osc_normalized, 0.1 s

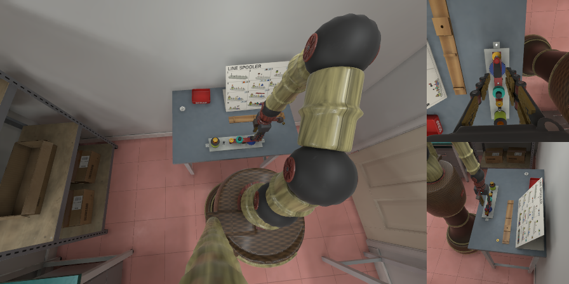R 417 -76 130, 0 1 -100, -100 -4 0, 38. Camera 32 188 1029, 36 -2 -93, -4 -100 0

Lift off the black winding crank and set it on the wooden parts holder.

[0.001, 0.000, -0.058, 0.000, 0.000, 0.000, 0.42]
